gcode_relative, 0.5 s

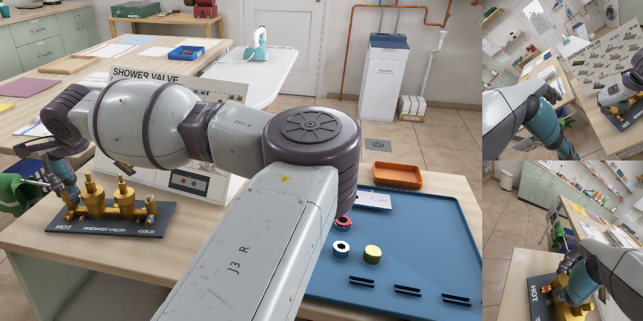R 729 191 70, 1 0 -100, 55 83 0, 24, tips 22 32 154, 35 79 155, 8 75 154. L 673 349 315, 0 0 -100, -100 0 0, 119, tips 21 14 152, 30 -130 154, 6 -130 154. Camera 165 -341 547, 84 19 -51, 22 -98 -1

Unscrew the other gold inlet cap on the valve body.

T1 G91 G1 X-1.5 Y0.3 Z0.2 A0.1 B0.1 C-22.2 S34.5
T1 M100 (thumb) 0.5 -5.7 0.1
T1 M100 (index) 0.3 6.0 0.2
T1 M100 (middle) 0.0 6.1 0.5
T2 G91 G1 X-0.1 Y0.0 Z0.0
